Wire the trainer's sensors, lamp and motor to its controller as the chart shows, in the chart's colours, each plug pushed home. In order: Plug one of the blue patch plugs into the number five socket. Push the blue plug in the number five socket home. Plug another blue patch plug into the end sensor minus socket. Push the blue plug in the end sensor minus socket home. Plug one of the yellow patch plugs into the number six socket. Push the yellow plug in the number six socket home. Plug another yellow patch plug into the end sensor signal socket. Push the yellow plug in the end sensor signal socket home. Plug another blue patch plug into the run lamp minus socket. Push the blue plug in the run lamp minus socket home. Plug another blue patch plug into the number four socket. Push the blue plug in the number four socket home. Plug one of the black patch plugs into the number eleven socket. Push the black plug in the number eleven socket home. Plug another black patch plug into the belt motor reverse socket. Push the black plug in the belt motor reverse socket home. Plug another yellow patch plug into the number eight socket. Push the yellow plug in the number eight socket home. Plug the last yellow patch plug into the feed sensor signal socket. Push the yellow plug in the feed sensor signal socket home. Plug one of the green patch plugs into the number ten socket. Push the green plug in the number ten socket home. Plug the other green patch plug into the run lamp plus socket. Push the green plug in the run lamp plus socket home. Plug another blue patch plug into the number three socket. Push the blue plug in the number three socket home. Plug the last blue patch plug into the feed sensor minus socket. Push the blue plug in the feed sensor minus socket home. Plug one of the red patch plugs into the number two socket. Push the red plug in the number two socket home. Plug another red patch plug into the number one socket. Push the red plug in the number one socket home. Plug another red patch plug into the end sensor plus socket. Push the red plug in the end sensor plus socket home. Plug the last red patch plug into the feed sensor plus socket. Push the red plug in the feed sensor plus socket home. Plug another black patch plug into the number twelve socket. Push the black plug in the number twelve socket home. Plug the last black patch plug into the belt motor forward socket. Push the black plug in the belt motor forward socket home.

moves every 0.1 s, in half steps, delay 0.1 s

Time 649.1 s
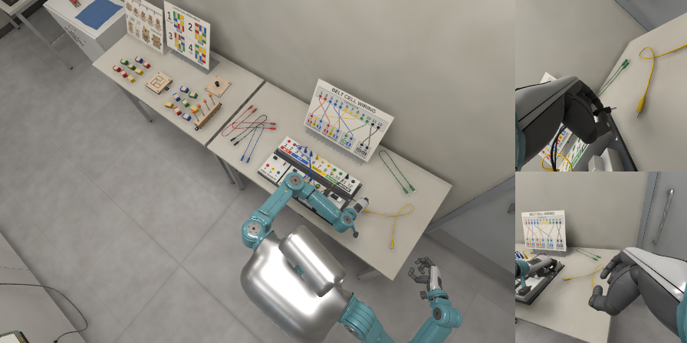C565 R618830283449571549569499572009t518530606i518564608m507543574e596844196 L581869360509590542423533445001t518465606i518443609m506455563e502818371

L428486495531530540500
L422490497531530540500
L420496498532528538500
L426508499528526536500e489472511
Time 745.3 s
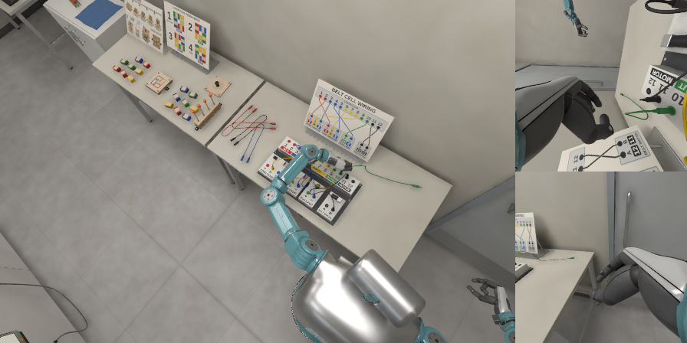C565 R671830264449571548569501572008t515530624i516564626m506543574e652783157 L571841406558573537428525564009t518470606i518435608m506457575e479818355

L526480515466456502500
L524480515466456498500
L522478517466456494500
L520478517467456492500
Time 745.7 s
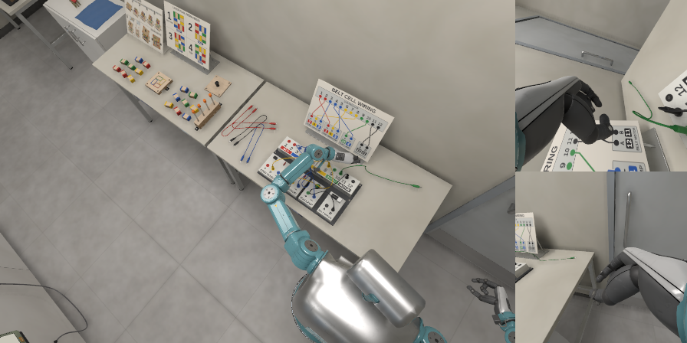C565 R671830264449571548569501572008t515530624i516564626m506543574e652783157 L575837410547581535412538530009t518470606i518435608m506457574e480816357

L518478516471460489500
L514480514475466487500
L511486509483476488500
L507490505487482490500
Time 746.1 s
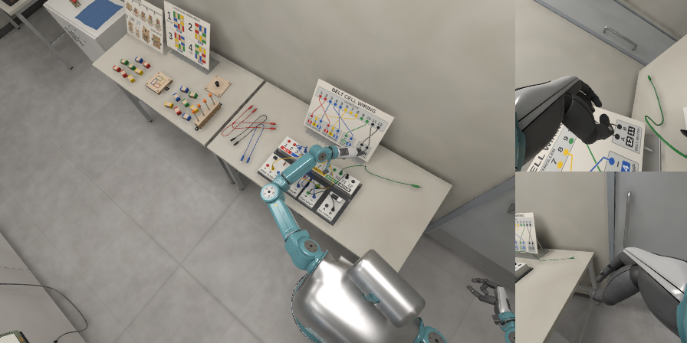C565 R671830264449571548569501572008t515530624i516564626m506543574e652783157 L579833413546583531412548501009t518470606i518435608m506457574e479814357

hold
hold
hold
B500500499
B500496490
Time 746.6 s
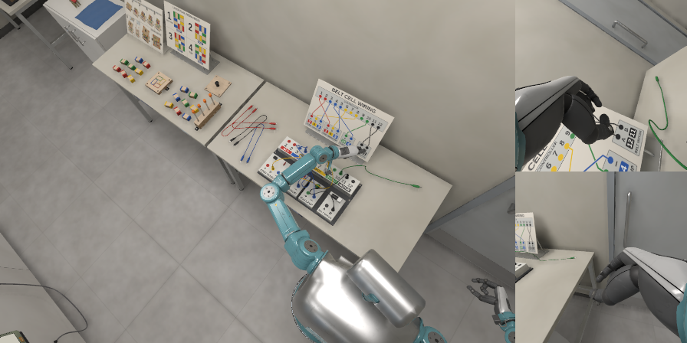C565 R671830264449571549569501572008t515530624i516564626m506543574e652783157 L579833413546583531413550496009t518470606i518435608m506457574e479814357

B501489473
B501481456
B500476444
B500474440
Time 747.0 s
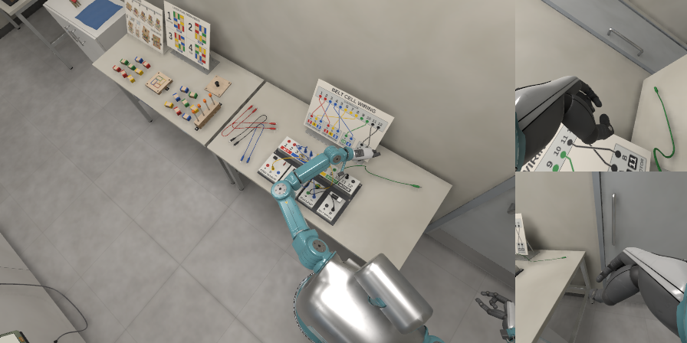C565 R678830245455571554577501563008t515530624i516564626m506543574e647783141 L606833403550583525414550506009t518470606i518435608m506457574e499814360

B500476442
B500480452
B500487467
B500494485
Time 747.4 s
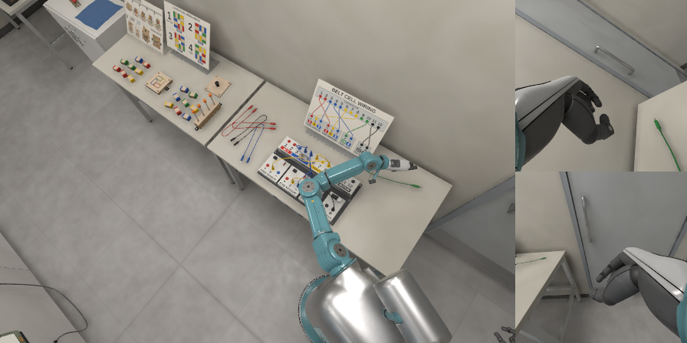C565 R685830220463571561586501551008t515530624i516564626m506543574e638783122 L636832387553583517415550519009t518470606i518435608m506457574e525814360

hold
hold
hold
hold
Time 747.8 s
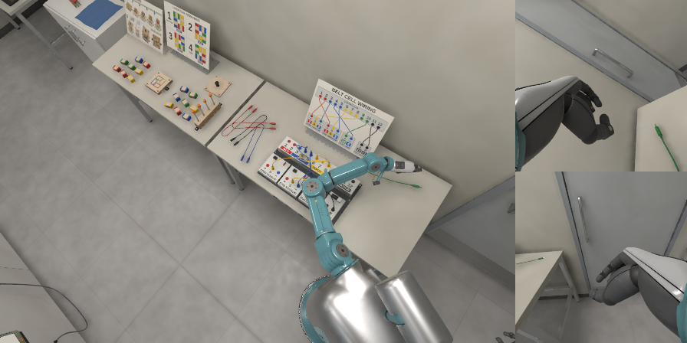C565 R684830220464571561586501551008t515530624i516564626m506543574e638783121 L636833387553583517415550519009t518470606i518435608m506457574e525814360

hold
hold
L510516503492492501500
L519534506481484504500
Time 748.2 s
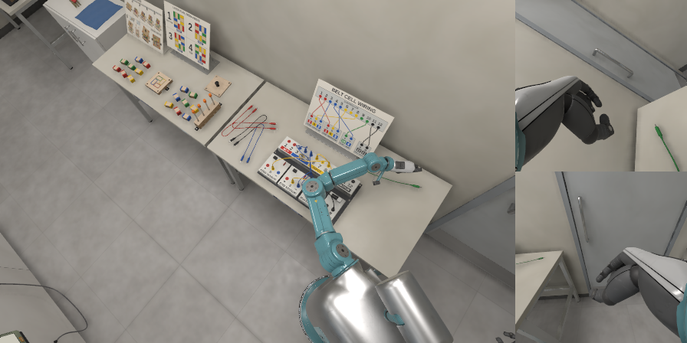C565 R684830219464571561586501551008t515530624i516564626m506543574e638783121 L637834387552584516415550517009t518470606i518435608m506457574e526814360

L529556511471476505500
L534570516465468504500
L536580516459464503500
L534578516458460501500
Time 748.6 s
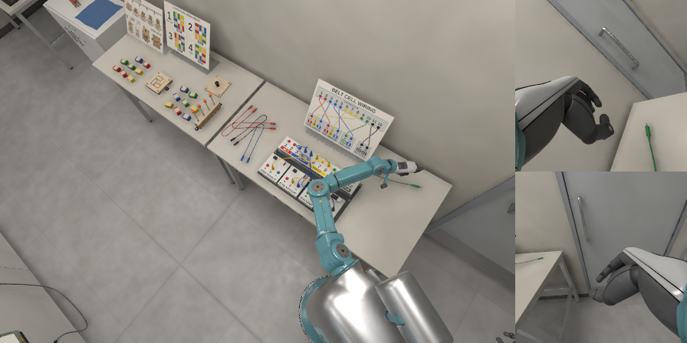C565 R684830219464571561586501551008t515530624i516564626m506543574e638783121 L644847390548588505413548486009t518470606i518435608m506457574e533819360

L528574515458460499500
L522566515460460497500
L517560512460460495500
L513554510461460493500
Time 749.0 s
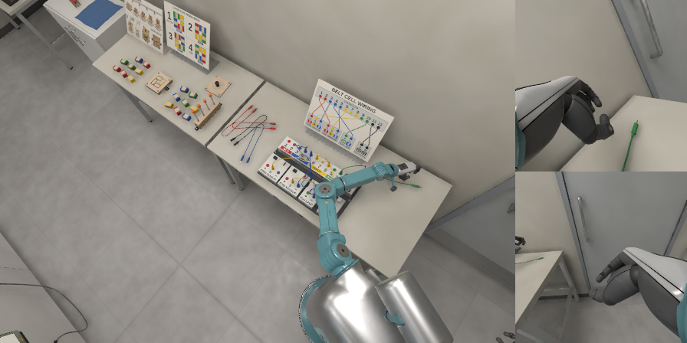C565 R684830219464571561586501551008t515530624i516564626m506543574e638783121 L649862392550586493424540449009t518470606i518435608m506457574e539825358

L509550507459460493500
L505548505457460491500
L502546500457460491500
L500546498457460491500
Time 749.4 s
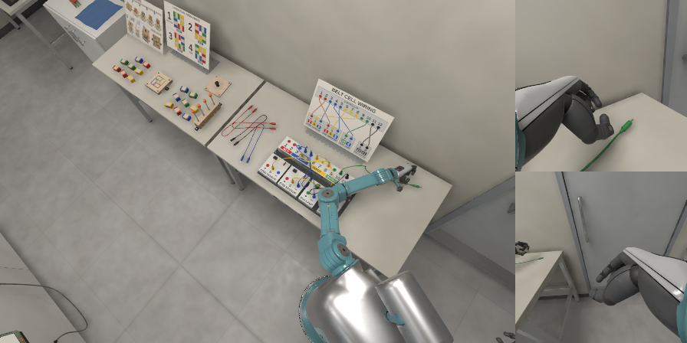C565 R684830219464571561586501551008t515530624i516564626m506543574e638783121 L650872393559579482445523420009t518470606i518435608m506457574e542834354

L500548498461464489500
L500550496465470490500
L502550496473476491500
L506544497481482494500
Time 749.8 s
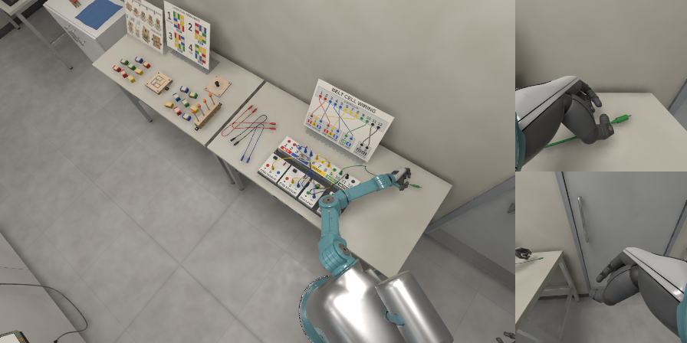C565 R684830219464571561586501551008t515530624i516564626m506543574e638783121 L651881392569569477466504406009t518470606i518435608m506457574e544842348

L506528497490490497500
hold
hold
hold
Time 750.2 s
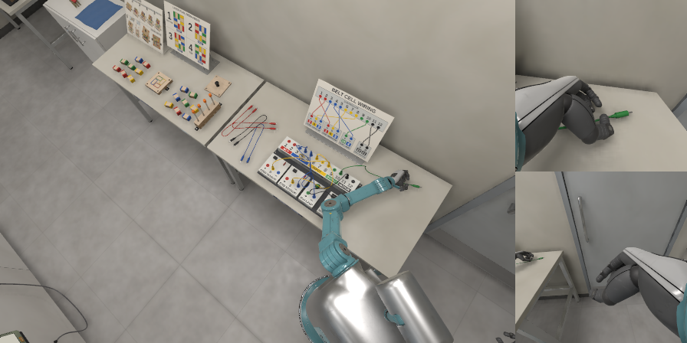C565 R684830219464571561586501551008t515530624i516564626m506543574e638783121 L652885392571567478470500405009t518470606i518435608m506457574e546844346

L500500500
L504500498
L523502493500502500500
L544506487500504500500
L552514484500504500500
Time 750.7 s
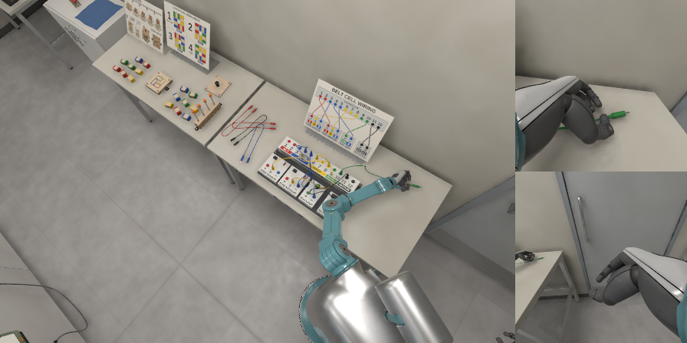C565 R684830219464571561586501551008t515530624i516564626m506543574e638783121 L656886390570567476468500405009t518470606i518435608m506457574e551844345

L546520485500504500500
L531522490
L517522496
L506520497
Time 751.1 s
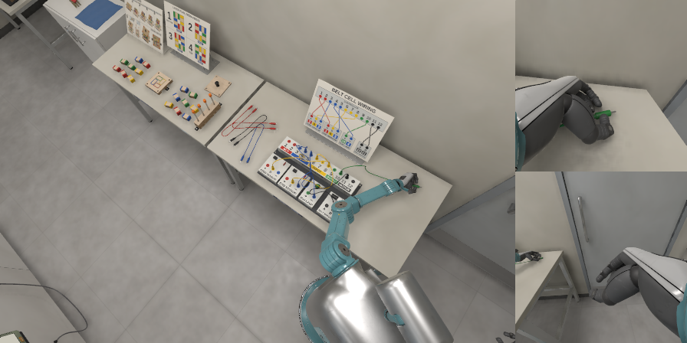C565 R684830219464571561586501551008t515530624i516564626m506543574e638783121 L663889388570567475467500406009t518470606i518435608m506457574e558844343

L502514498
Lm500500501
L500506500i500501500
hold
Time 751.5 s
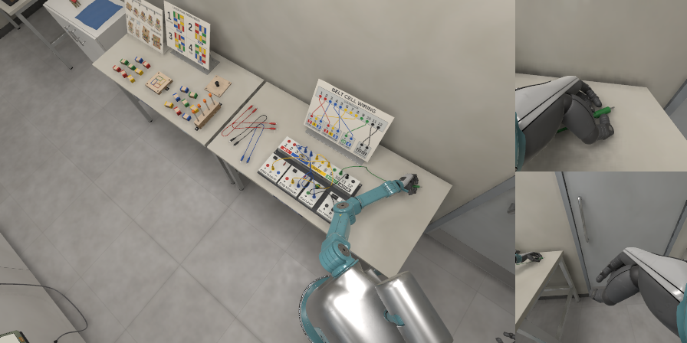C565 R684830219464571561586501551008t515530624i516564626m506543574e638783121 L664891388570567475467500406009t518470606i518436607m506457574e560844342

Lm500499501
Li499500501
Lt500495500i500505500m500499500
hold
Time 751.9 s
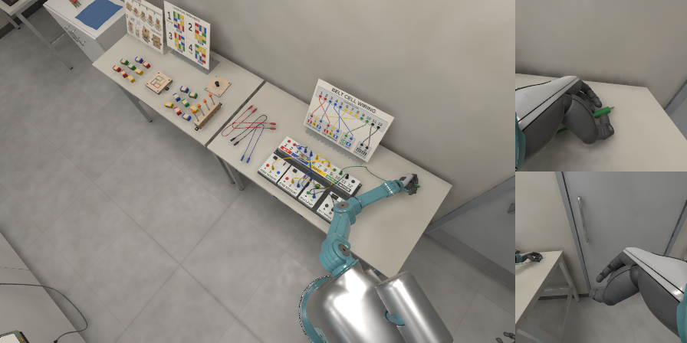C565 R684830219464571561586501551008t515530624i516564626m506543574e638783121 L664891388570567476467501406008t518470606i518437608m506456574e560844342

hold
Lt499502500i500505500
Lt499502500i500501500
Lt500499499i501502499m500500499
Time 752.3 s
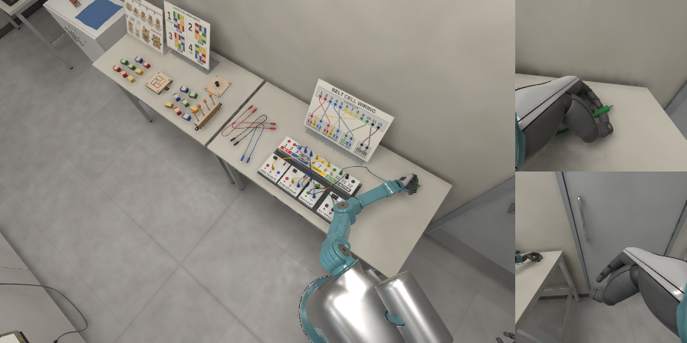C565 R684830219464571561586501551008t515530624i516564626m506543574e638783121 L664891388570567476467500406005t518469606i518442608m506456574e560844342

Lt500495498i500503498m500500497
Li501504498
Lt500494498i501505498m500500497
Lm500500497
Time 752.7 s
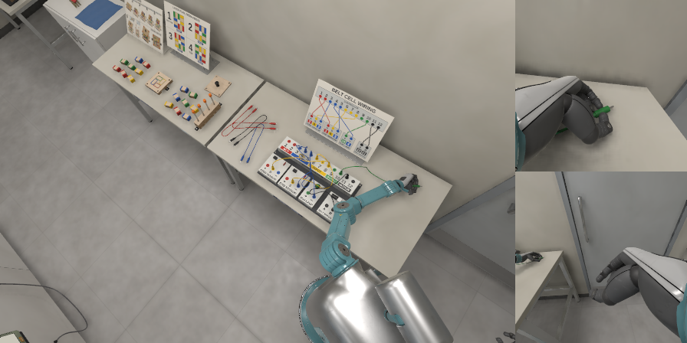C565 R684830219464571561586501551008t515530624i516564626m506543574e638783121 L664891388570567476467500406003t518467606i519442607m506455572e560844342

Li501505498m500500497
Lm500500497
Lm500500497
L498502500t500494497i500506497m500500497
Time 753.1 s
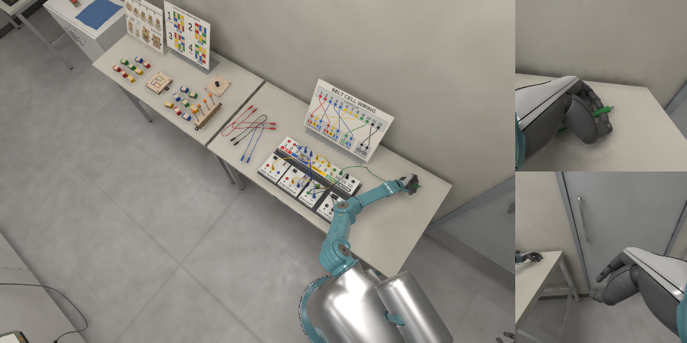C565 R684830219464571561586501551008t515530624i516564626m506543574e638783121 L664891388570567475467500406003t518467606i519442608m506455569e560844342

L498480500500500500500t500491496i501509495m500500497e487494510
L494454499502500498500t501491496m500500497
L482424502504500497500t501494498i501507497m500500497
L467408504509500493500t501497499i501504498
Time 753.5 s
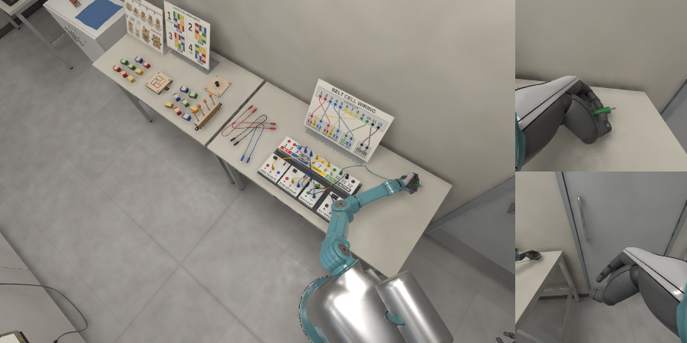C565 R685830219464571561586501551008t515530624i516564626m506543574e638783121 L663885388571567476467501406002t517465605i519443607m506454565e557844344

L453396508513500490500t501496499i501505498m500500498
L442396511516500486500t501495498i501506497
L434398516518498484500t501494497i501507496
L427404522520498482500t501493497
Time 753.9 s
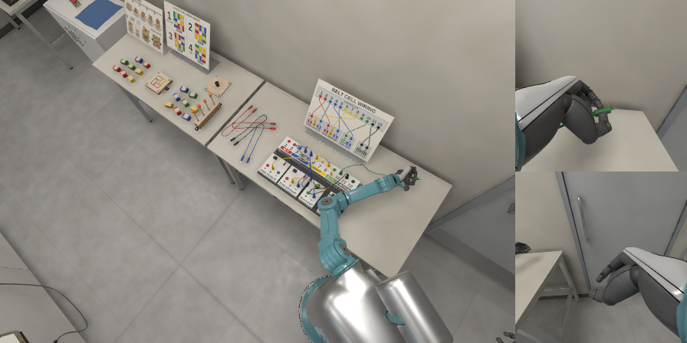C565 R684830219464571561586501551008t515530624i516564626m506543574e638783121 L653863390576563484468514406002t518465606i518443608m506454563e543842348

L419412525522498481500t501492497i502509495
L412418526527498479500t501491496i502509494
L408424527529498479500
L404430529531496479500t502490496i502510494
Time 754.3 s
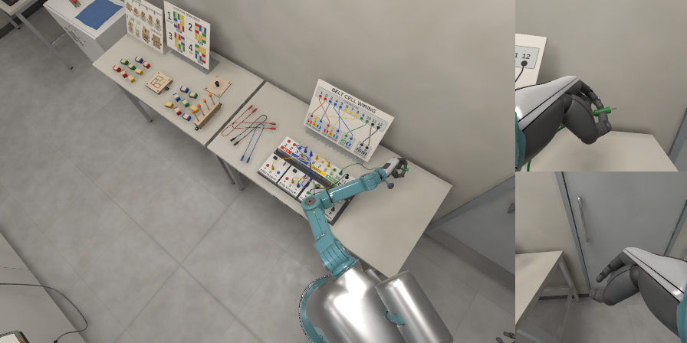C565 R684830219464571561586501551008t515530624i516564626m506543574e638783121 L635844395584554496474535410001t517465606i519443608m506454563e524839349

L400438530533494480500
L395446532534492482500
L392452531538490484500
L388458527542488487500
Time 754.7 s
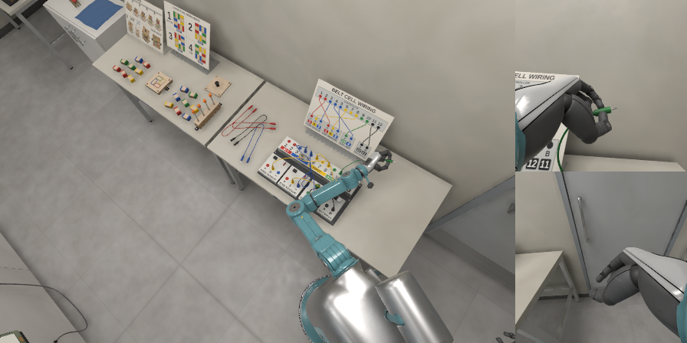C565 R684830219464571561586501551008t515530624i516564626m506543574e638783121 L614831402590542512483559421001t518465606i520443608m506454563e507837343

L384466524545486491500
L381474520547484497500
L380484514550482506500
L380492508551480514500
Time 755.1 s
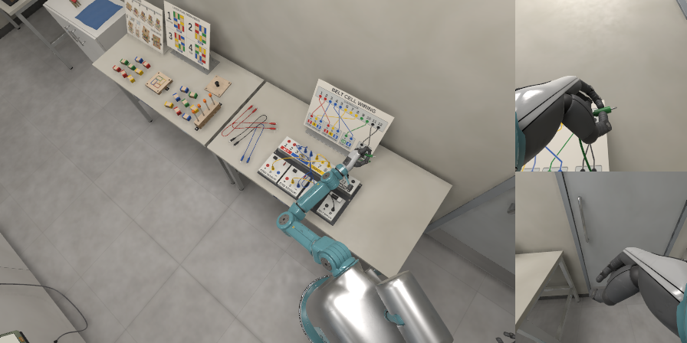C565 R684830219464571561586501551008t515530624i516564626m506543574e638783121 L587822407588531535492584447001t518465606i520443608m506454563e493842328

L387500501550482524500
L396510494547484532500
L405518487542486537500e456486444
L412522481537488541500
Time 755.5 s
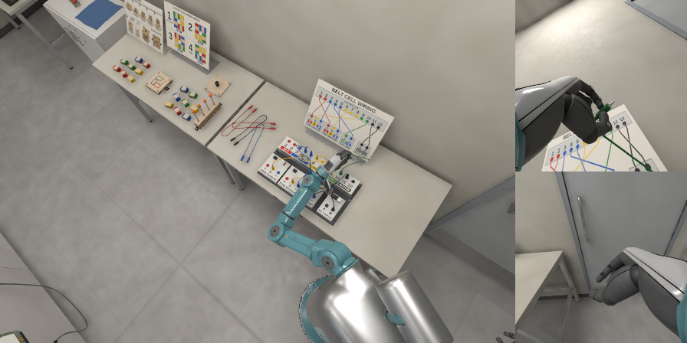C565 R684830219464571561586501551008t515530624i516564626m506543574e638783121 L565824406576533556476594476001t519466607i520444608m506454563e483840316

L420528474533492546500
L427534471528496550500
L433540468526498551500
L440544467522498553500
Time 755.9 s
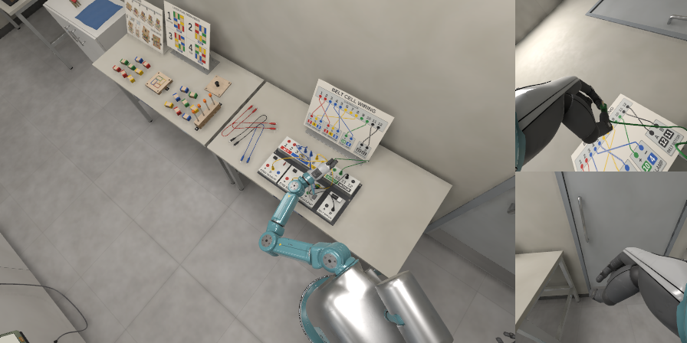C565 R684830219464571561586501551008t515530624i516564626m506543574e638783121 L548831400560544567445583494002t519466607i520444608m506454563e474831305

L446550463518500554500
L446554461516502554500e475460457
L450562462514506554500t500492496i500506498e485476460
L452568466511506556500e490486463
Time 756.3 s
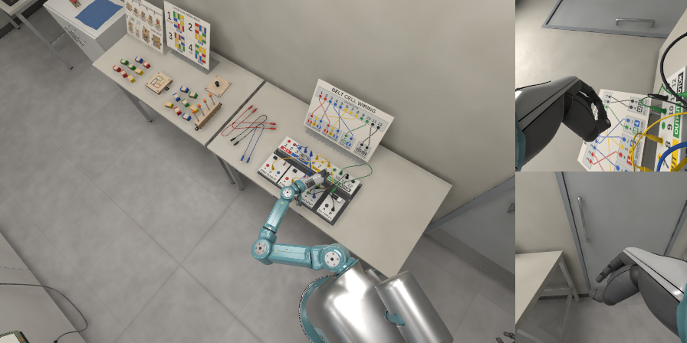C565 R684830219464571561586501551008t515530624i516564626m506543574e638783121 L537843392541556572417555504000t519460604i520449605m506454563e469823296

L456576467509506556500t499499502i499500503m500502512e494492467
L457582469508508555500t500498502e498502470
L465576476506508547500t500501501i500499501m500501509e503510478
L481544488t500495497i501505497m500500501e503508490
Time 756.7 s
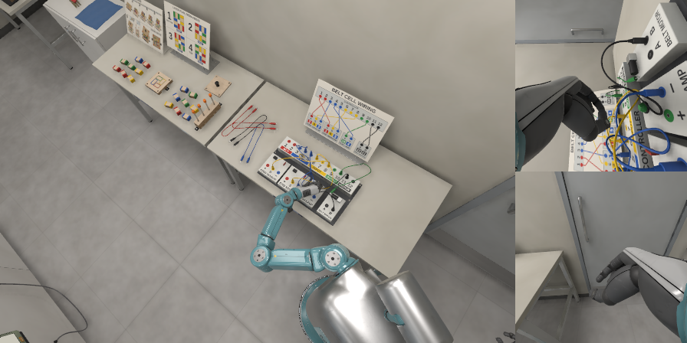C565 R684830219464571561586501551008t515530624i516564626m506543574e638783121 L527860386522563575403520512000t518460607i519448608m506457574e468824289

L494514497t500497498i501503498m500500497e502504498
L500502500498500502500i500503499e500500502
L500500500m500500497e500498504
Lm500500497
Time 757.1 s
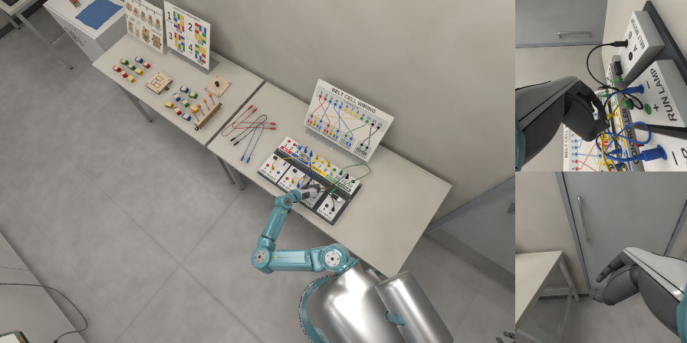C565 R684830219464571561586501551008t515530624i516564626m506543574e638783121 L526862385520564574402516512000t518460606i519449608m506457571e469824289

hold
Lt500498499i500502499m500499499
hold
L498496496t500499499i500501499
L494482479t500502499i500497500m500500501e501502476
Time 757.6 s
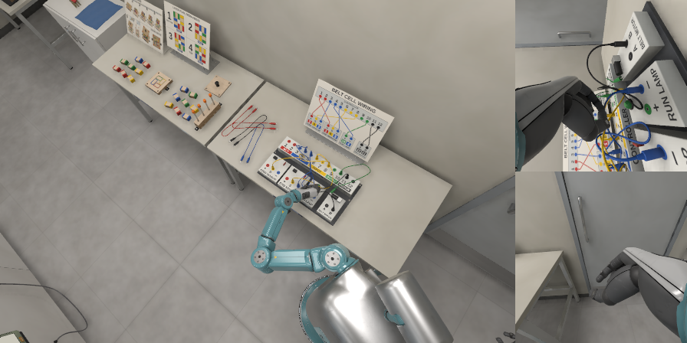C565 R684830219464571561586501551008t515530624i516564626m506543574e638783121 L526861385520564574402516512000t517460607i519449608m506456568e469824289

L494466465500500496500t500507501i499490500m500501503
L511452471502496482500t500510501i498487500m500500505
L537444490506492468500m500501504
L566440518506490463500m500500502
